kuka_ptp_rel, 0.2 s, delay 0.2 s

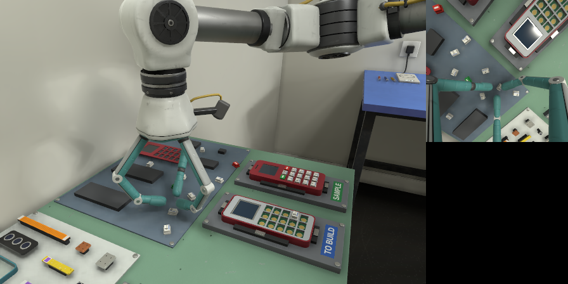R joints 81 -5 -82 77 -107 95 132, 450 217 800, 0 0 -100, -62 79 0, 21, tips 0 -17 167, 14 8 167, -15 9 167. Torso joints 277. Base. Camera 117 402 1105, 70 -57 -43, -63 -78 -1

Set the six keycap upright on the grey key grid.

PTP_REL {A1 -0.13, A2 -0.05, A3 -0.12, A4 -0.14, A5 -0.12, A6 -0.16, A7 -0.06}
GRIP(15.2)
SET_thumb({thumb_x 0.0, thumb_y 3.3, thumb_z 0.1})
SET_index({index_x -2.5, index_y -1.0, index_z 0.1})
SET_middle({middle_x 3.0, middle_y -2.1, middle_z 0.1})
